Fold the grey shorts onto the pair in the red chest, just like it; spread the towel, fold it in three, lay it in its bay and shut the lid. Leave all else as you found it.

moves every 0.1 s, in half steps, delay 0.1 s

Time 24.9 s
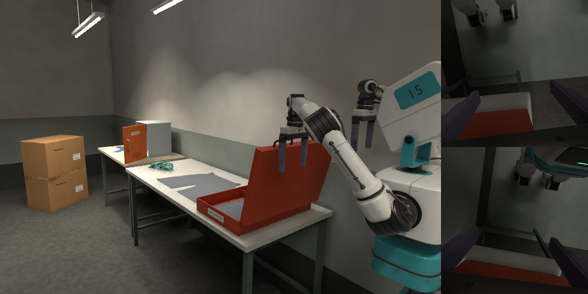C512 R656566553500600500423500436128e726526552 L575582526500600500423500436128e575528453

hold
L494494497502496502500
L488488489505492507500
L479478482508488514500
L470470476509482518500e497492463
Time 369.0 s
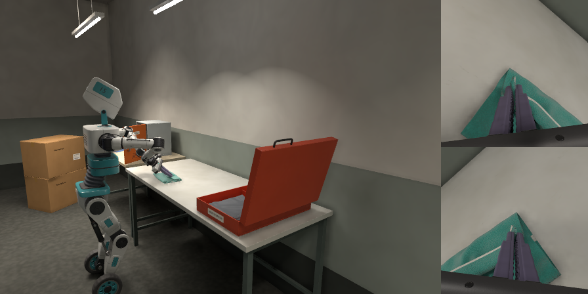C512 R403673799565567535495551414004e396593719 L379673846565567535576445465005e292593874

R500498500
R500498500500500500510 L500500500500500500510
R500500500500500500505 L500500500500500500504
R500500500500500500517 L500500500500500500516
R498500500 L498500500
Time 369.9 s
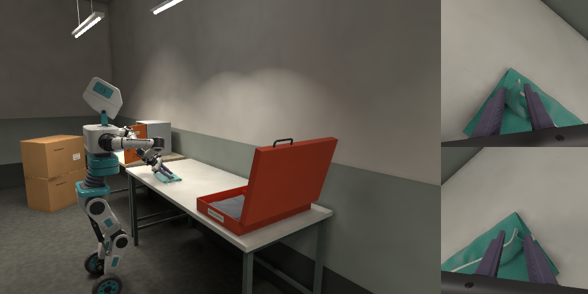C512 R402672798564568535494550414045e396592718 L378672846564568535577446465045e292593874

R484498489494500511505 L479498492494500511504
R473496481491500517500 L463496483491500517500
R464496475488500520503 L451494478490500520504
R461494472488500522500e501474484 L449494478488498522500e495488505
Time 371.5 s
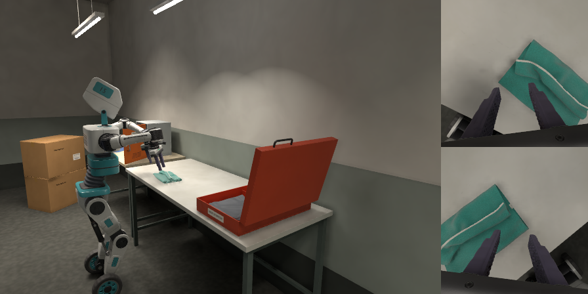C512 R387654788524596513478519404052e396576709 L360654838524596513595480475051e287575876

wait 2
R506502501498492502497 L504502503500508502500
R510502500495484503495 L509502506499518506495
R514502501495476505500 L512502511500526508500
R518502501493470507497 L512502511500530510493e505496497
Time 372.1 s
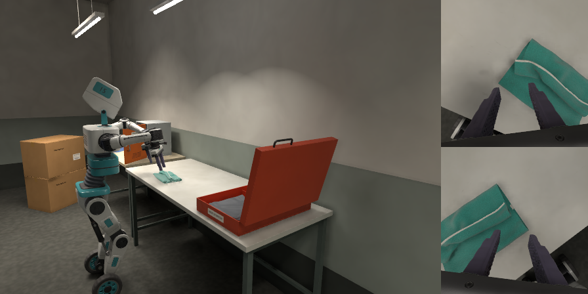C512 R388655788521597513486516402047e396576708 L361655839522597511593482467051e287575876

R518502501491468506500e501500496 L512504511500532510500
R518504501493468507497e500500502 L514504511500534510497
R518504503493468507500 L514504511498534510500
R518506503493468507500 L512504511498534510497
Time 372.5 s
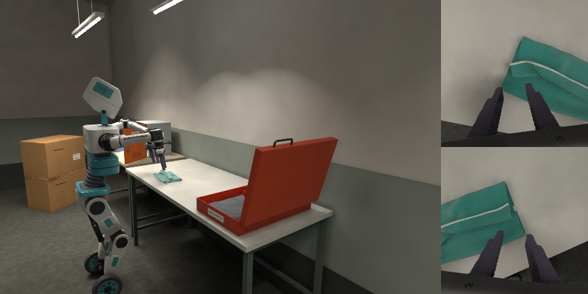C512 R393655788513599511509510401041e396577708 L364655841516598506582490444041e289576875

R515506505491468504500 L512504512500534510500
R515506505491468504495 L512504512500534510497
R515504505493468507500 L512506511500534510500
R515506507493468507497 L512508511500534510497
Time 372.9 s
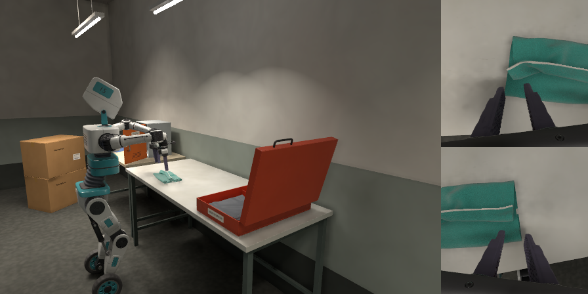C512 R396657789506600506533504406036e396579711 L366656844509600502566495425035e293578873

R515506507491468506500 L512506512500534510500
R515506509491468504497 L512506512500534510497
R514506511498468502500 L514506511501534504500
R514508511502466498496 L518506510500534498497
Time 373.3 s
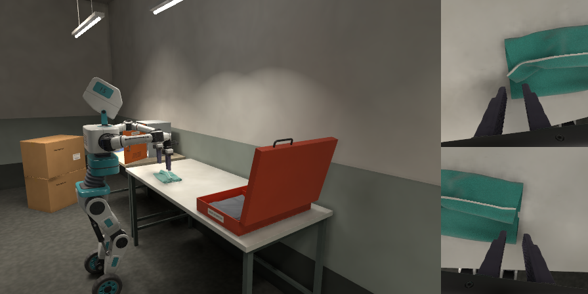C512 R399658791501600501556501417030e396581716 L369658846501600500544499410029e298580870

R513508515505466497500 L521506508501536494500
R515508519505466495497 L523508507502536492496
R515508519507466495500 L524510505500534492500
R515510519507466495497 L524512503500534492497
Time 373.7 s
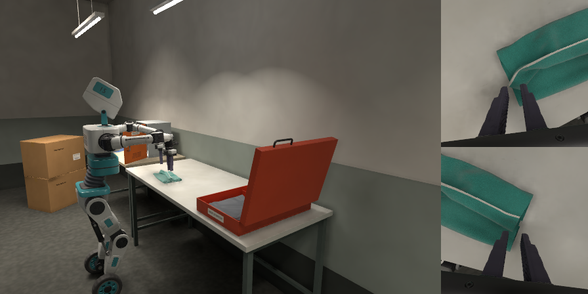C512 R402660795502600505576501435023e396583717 L374660848505600500517499402022e299582870

R515512517507466495500 L526512503500534490500
R511512518507466495496 L526512501502534490497
R511512518507466495500 L525510499502534492500
R510512520509464496497 L525512497500534492496
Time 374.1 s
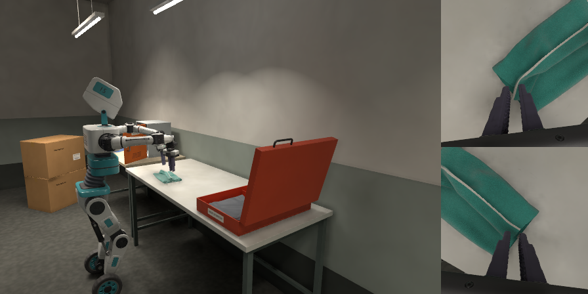C512 R405662799504599511590501457016e396585717 L380662848512599498490499400016e300585869

R511512518507466495500 L523514498500534492500
R509512518507466495500 L521514498500536492500
R507512518508466500500 L519512496498536491500
R507514518508466502497 L517514495497534493497
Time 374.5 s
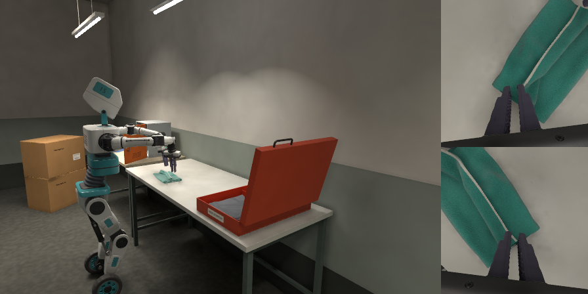C512 R407665803503598518599500484013e396588717 L384665848516598493463500407012e301589869

R505516517508466502500 L519514496495534495500
R502516519508466500500 L518516493495534495500
R502516519506466499500 L518516493495534493500
R502516519506466501500 L516516493495536493500
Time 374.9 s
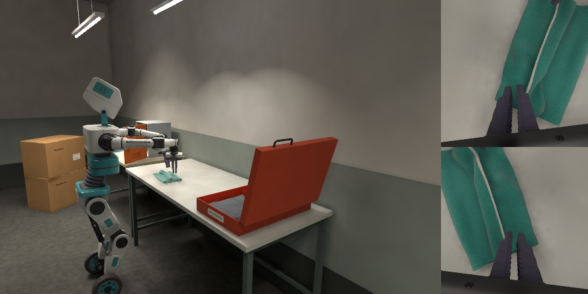C512 R408668807496597523599501510010e396593719 L389669846518597485440499420009e303593867

R501518516508466502500 L515516495495536495500
R502518513508466502497 L511518494495534495503
R500518510508466502500 L509518494497534493503
R498518508508468502500 L505518495497532493503
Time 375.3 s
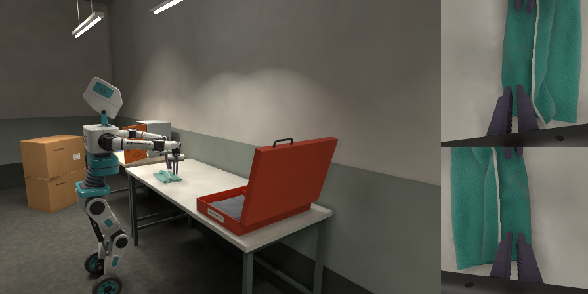C512 R409672810488596526593501536010e395597722 L391672845516596477421499439010e306598864

R499518504504478499500 L503520496497522495495
R498520502502490498500 L500520500498510498500
R498520500 L500520500500504500500
R500520498500500500500 L500520500
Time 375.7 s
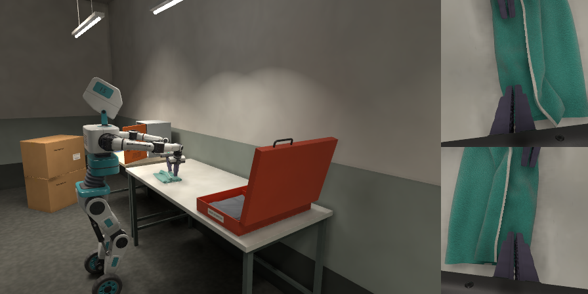C512 R408677811485595527587500549003e394600723 L392677844515595473413500451003e308601862

R500518498 L500518500
R498514500 L500512500
R500506500500500500497 L500506500500500500497
hold
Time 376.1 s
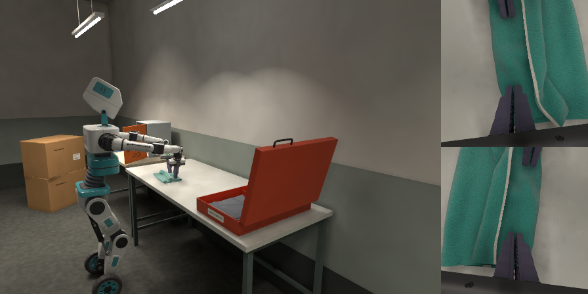C512 R408680811485595527587500549003e394602723 L392680844515595473413500451003e308602861

hold
R500502500500500500509 L500502500500500500509
hold
R500500500
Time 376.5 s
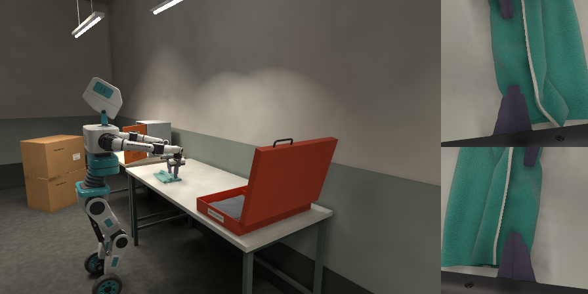C512 R408680811485595527587500549000e394602723 L392680844515595473413500452000e308602861

hold
hold
hold
L500500500
R496500499 L496500499
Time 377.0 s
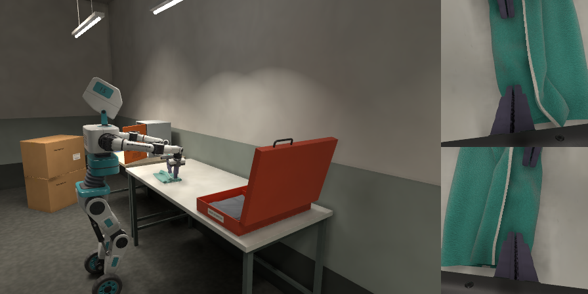C512 R408680811485595527587500549002e394602723 L392680844515595473413500452002e308602861

R493500497498500502500 L491500496500500502500
R487500493497500504500 L485500491497500504500
R480500490497500506500e503492496 L480500488497500506500
R478500486497500507500 L474500487497500507500
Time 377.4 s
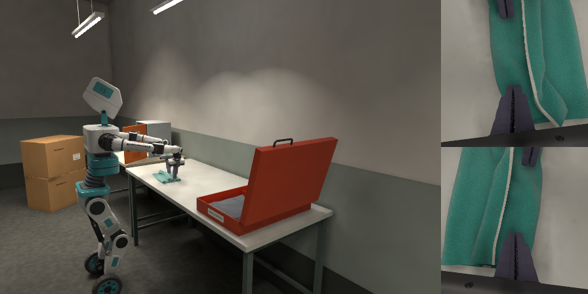C512 R405680809482595525587503549002e394601722 L389680843513595472413497451002e306602863

R478500486497500507500 L474500489497500507500
R476502485497500507500 L474500489497500506500
R479500484497500506500 L474500487497500506500
R479500484497500506500 L474500489497500506500
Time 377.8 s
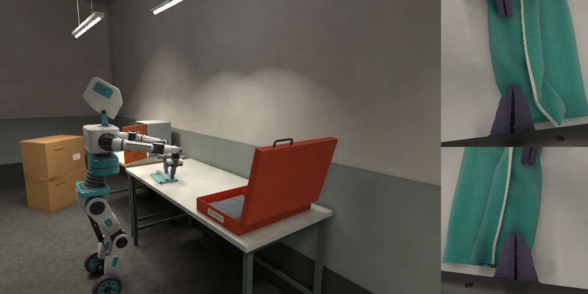C512 R401680806478595523587508548002e395601720 L383680840508595469413492451002e304602865

R479500484 L476500489497500506500
R477500483497500504500 L475500491
R479500484497500504500 L473500491497500504500e485494513
R479500484497500504500 L473500491497500504500e488494512
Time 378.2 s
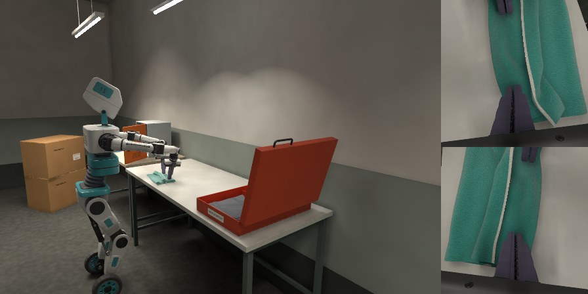C512 R396680802475594522587512548002e395601716 L377680838506594468413489451002e300601868

R479500482497500504500 L475498491499500504500e490492510
R479500482 L475500491499500504500e488496510
R479500484500500502500 L475500491
R479500484 L475500491
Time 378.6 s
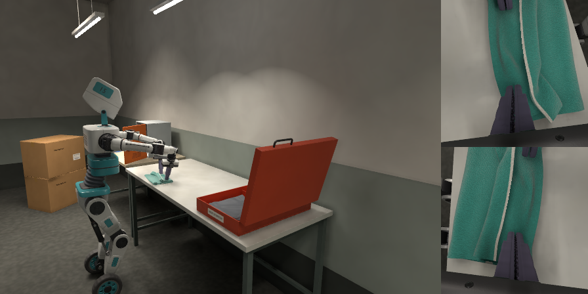C512 R391680798474594521587513548002e396600712 L372680836504594467414487451002e297600871

R481500482 L475500493
R483500484 L479500494
R486500489 L483500495
R493500493 L489500496
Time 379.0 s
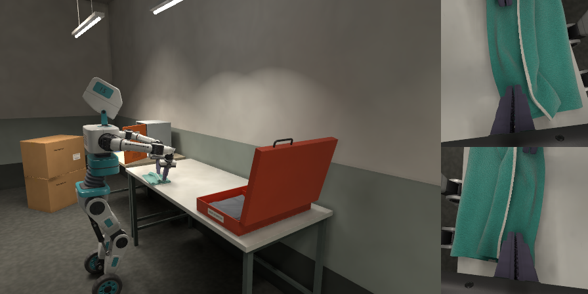C512 R387680795474594521587514548002e396600708 L367680834504594467414487451002e293600873

L496500499
R500500500
hold
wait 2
R502494500498500500506 L502494502502500500506
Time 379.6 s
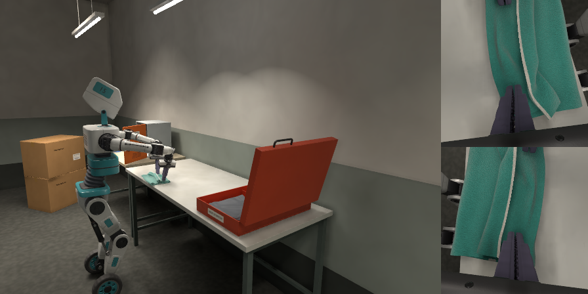C512 R387680795474594521587514548002e396600708 L366680834504594467414486451002e293600873

R504486501494498499512 L505488505504502503512
R506484501493498497500 L507486505506502503500
R510488502493498497525 L509488508506502503519
R512494502494500497500 L511492508506502503500
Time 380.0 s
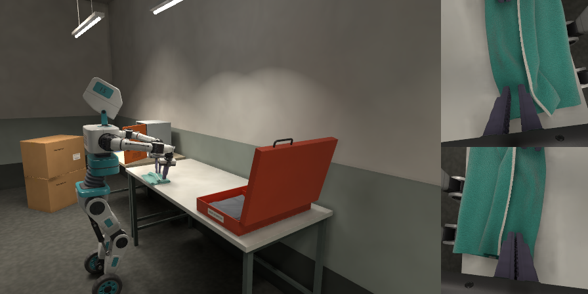C512 R388677795475596516586515548023e396598711 L368677835501596470413486452027e295598872

R513498505494500497517 L511498508505500505513
R514500503494498497500 L513500509507500503500
R516500503494498497513 L513502509506502503513
R516500503494500497500 L511502508506502503500
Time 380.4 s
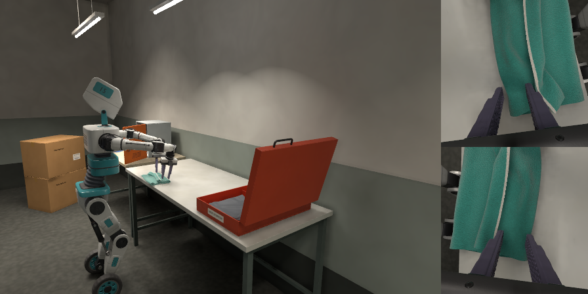C512 R391677796477597512586515548053e396597715 L371677837498597474413486452053e300597869

R514502503494500497512 L509500506506500503512
R511502504494498497500 L507500505506500503500
R508500502494498497500 L503502505506502501500
R504502501496500497500 L502502502504500501500
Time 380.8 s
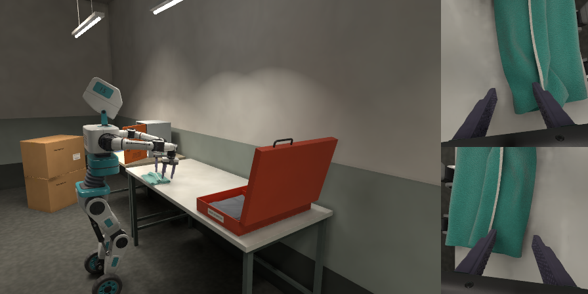C512 R394677796479598507586515548065e395596719 L372677839496598479413486452065e302596867

R502504500498500498500 L502504500502500500500
R502508500 L500508500502500500500
R500512500498500498503 L500512500502500500503
R500512500 L500512500
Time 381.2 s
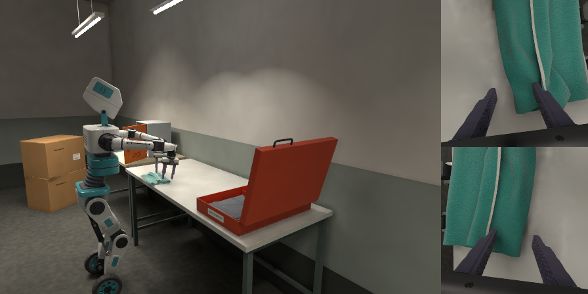C512 R394678796481598506586514548065e395597720 L372678839496598480413486452065e303597867

R500510500 L500510500502500502500
R498506500 L498506500
R496504497 L496504497
R493502497 L493502497
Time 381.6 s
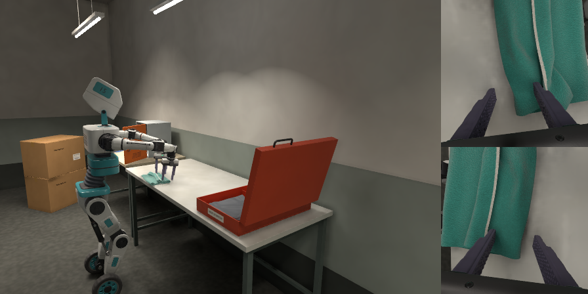C512 R394680796481598506586514548068e395597720 L372680838494598481414486452068e304598866

R491502494 L489502494
R491502494 L489502494
R493500495 L491500496
R496500497 L494500497
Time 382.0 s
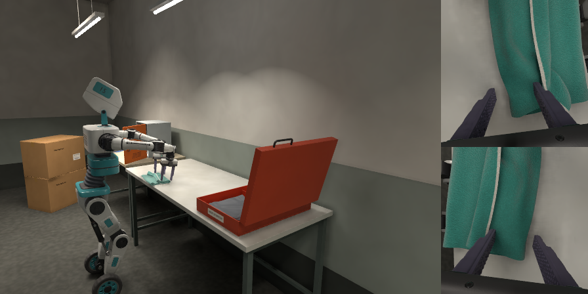C512 R392680795481598506586514548068e395597718 L369680837495598481414486452068e302598867

hold
hold
R498500500 L498500500
R496500499 L496500497
R496500497498500500500 L494500497
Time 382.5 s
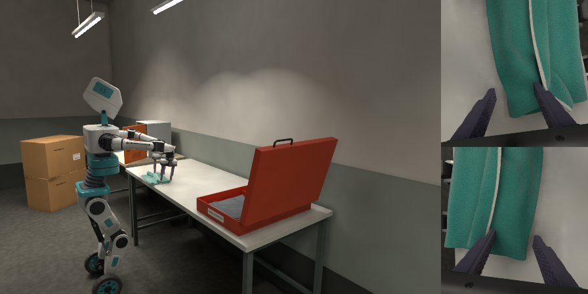C512 R391680795481598506586514548068e395597718 L369680837494598481414486452068e302598868

R494500497 L493500497
R494500497 L493500497
R494502497 L493500497
R494502497 L494500497
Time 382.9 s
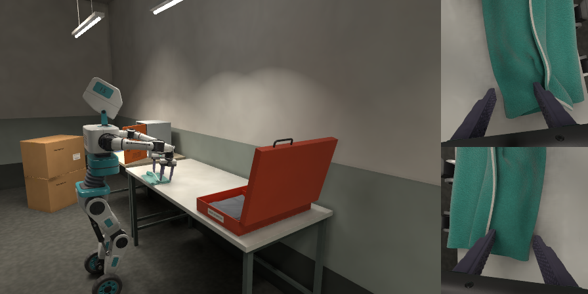C512 R390680794481598505587514548068e395597718 L367681836495598481414486452068e300597869

L496500497
hold
hold
hold
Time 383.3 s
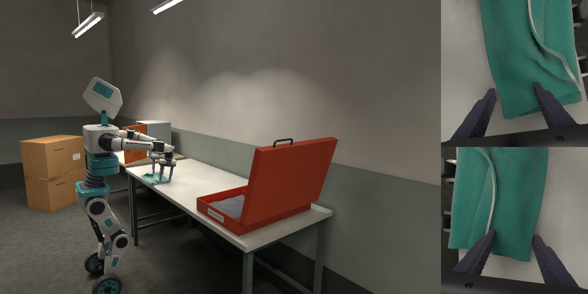C512 R390681794481598505586514548068e395597718 L367681836495598481414486452068e300597869

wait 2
R498500500500500500504
R496500497500500498512
R495500495
R493498497502500498508
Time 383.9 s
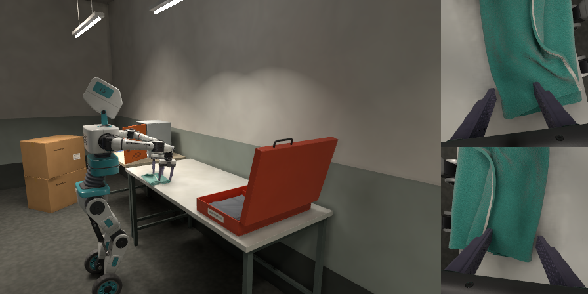C512 R389681793482598505587513548080e396597717 L367681836495598481414486452068e300597869

R493498497
R493500495500500498508
R491500494500500498500
R493500497502500498508
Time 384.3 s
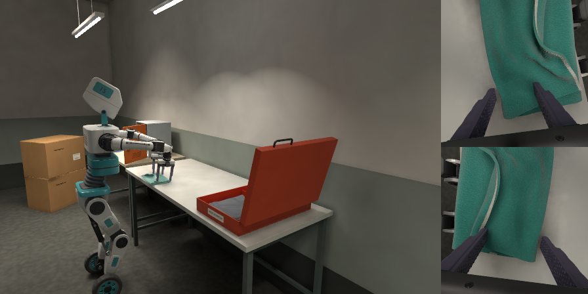C512 R387680792483598506587512548096e396597715 L367681835494598481414486452068e300597869

R493500497502500498500
R493500495500500498508
R493500495500500498500
R493500497502500498504
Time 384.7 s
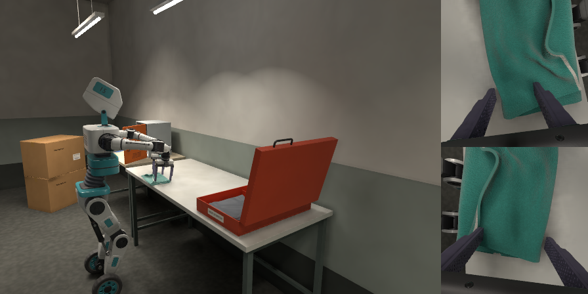C512 R386680791485599507587510548112e396596713 L367681835494598481414486452068e300597869

R493500497
hold
R498500498
hold
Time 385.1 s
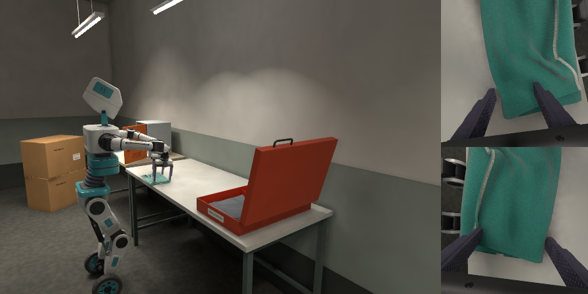C512 R385680791485599508587509548116e396596712 L367681835494598481414486452068e300597869

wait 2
R504500503500500500492
R506498503500500500490 L500498500
R507496505498500500490
R509496506498500502500
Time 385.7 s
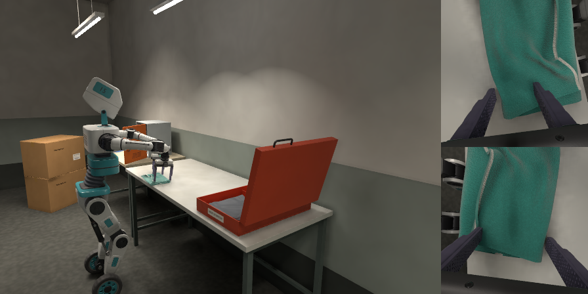C512 R386680791485599508587509548116e396596713 L367680835494598481414486452068e300597869

R511496506
R509498506500500502464 L502500500502502498500
R509498506 L500498500
R507498505498500502462 L500498500500500500500
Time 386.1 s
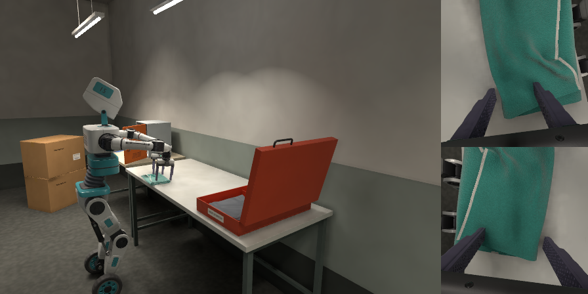C512 R388679793484598507587511548105e396596715 L367680835495598482413487452068e300597869

R509500506
R509502506500500502500
R507502503
R506504503500500502500
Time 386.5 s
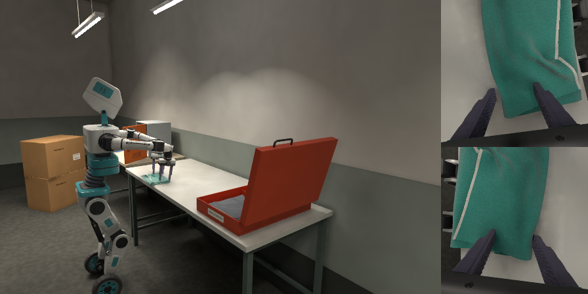C512 R390679794482598506587513548068e396597717 L367680836495598482413487452068e300597869

R504506503
R502506500 L500502500
R502506500 L500504500
R500508500 L500506500
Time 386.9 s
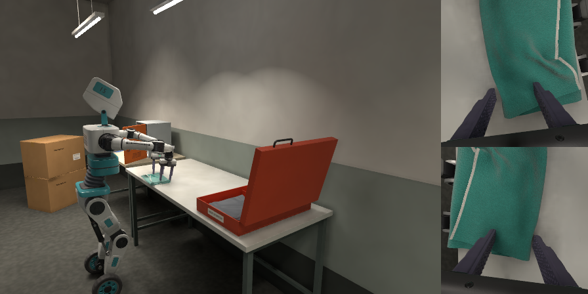C512 R390680794481598506587514548068e395598717 L367680836495598482413486452068e300597869

R500508500 L500508500
R500506500 L500506500
hold
hold
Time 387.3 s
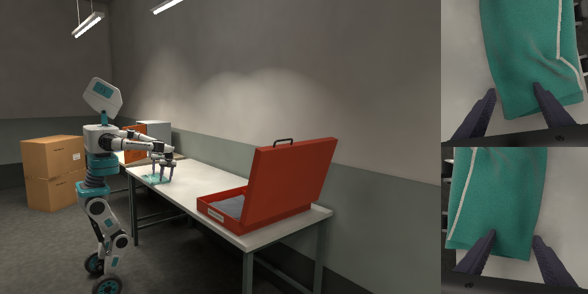C512 R390682794482598506587513548068e395598718 L367682836495598482413486452068e300598869

hold
R500502500498500502490 L500502500500500502492
R500502500497500504490 L500502500499500504483
R500502500499500504490 L500502500497500504500
R500500500500500502500 L500500500498500502477
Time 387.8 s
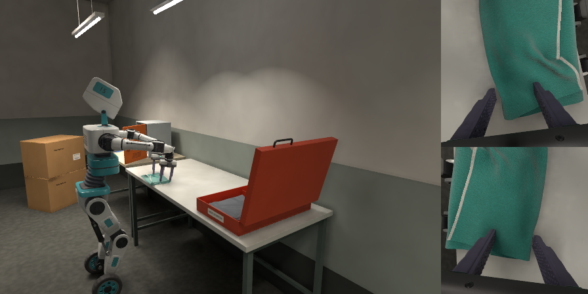C512 R390682794480598505586516548068e395599718 L367682836493598481413485452056e301598868

R500500500498500502490 L500500500500500502500
R500500500497500504490 L500500500499500504490
R500500500499500504490 L500500500497500504490
R500500500499500504490 L500500500497500504495
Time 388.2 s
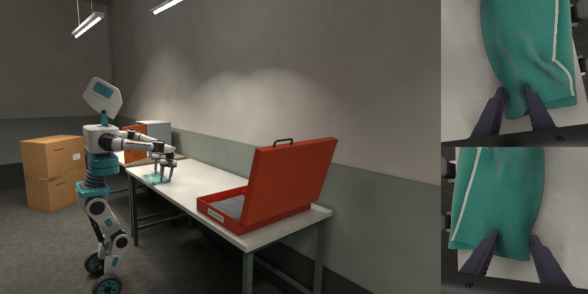C512 R390682794477597503586518548055e395599719 L367681835491597480414482453035e302598867

R500500500497500504490
R502500500497500504490 L500502500499500504495
R502500500498500502490 L500502500497500504500
R500500500500500502490 L500500500497500504495
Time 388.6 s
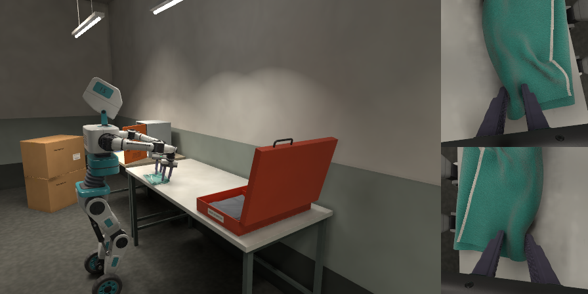C512 R390682794475597502585522547038e395599721 L367681835488597478414479453026e303599866

R500500500499500504490
R500500500497500504500 L500500500499500504500
hold
R500500500500500500492
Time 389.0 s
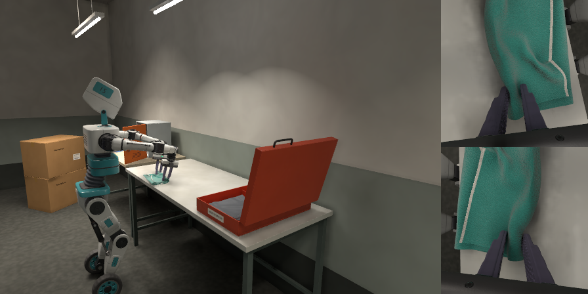C512 R390682794473596500585524547029e394600722 L367681835486596477415476453021e305599865

hold
R502500500500500500490 L500502502500500500490
R502500500500500500490 L502502502500500500490
R500502500500500500493 L500502500500500500490
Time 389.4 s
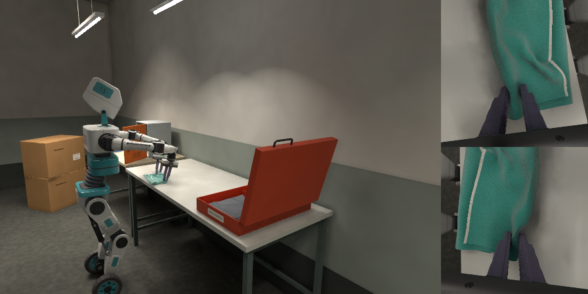C512 R390681794472596501585524547014e394600722 L367681836486596477415476453021e305599865

R500502498500500500493 L500502500500500500492
R502502498500500500494 L502502500500500500492
R502502500500500500494 L500502500500500500492
R500502500498500500494
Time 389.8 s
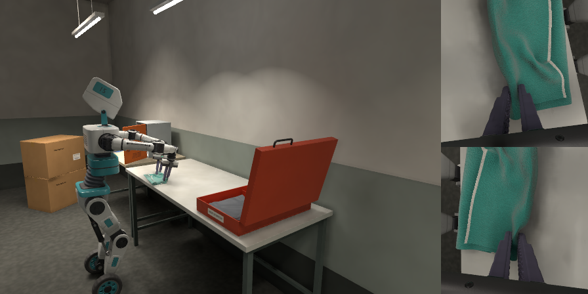C512 R390681794472596501585524547011e394600722 L367681835486596477415476453013e305599865

R500502500 L502504500500500500494
L502504500500500500494
L500504500500500500494
hold
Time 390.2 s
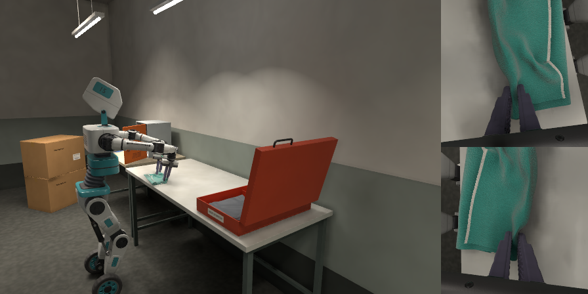C512 R390681794473596500585524547011e394600722 L367681835486596477415476453012e305599865

hold
R500498498 L500500502500500498500
R498492498502500498500 L500494502
R496484497e504482489 L500486500502500498500
R496476497500500498500 L498478500502500498500
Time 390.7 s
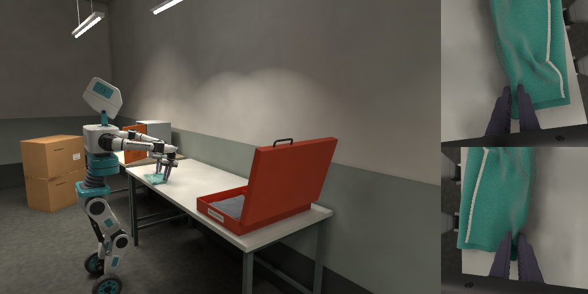C512 R390680794473596502585523547011e395598720 L367680836487596477415477453011e304598866

R496472497500500498500 L496474499500500498500
R494472497503500496500 L496472499501500496500
R494468497503500496500 L496470497503500496500
R496466497503500494500 L496466497503500494500
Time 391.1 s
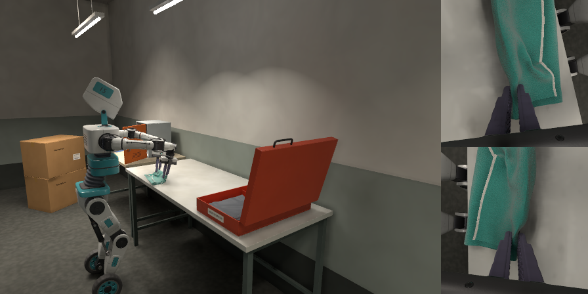C512 R389674793476597503586520548011e396594718 L366674835489597479414480452011e301595868

R496464497503500494500 L496462499503500493500
R494460497503500493500 L496460497503500493500
R494458497503500493500 L496458497503500494500
R496456497503500493500 L494458497503500494500
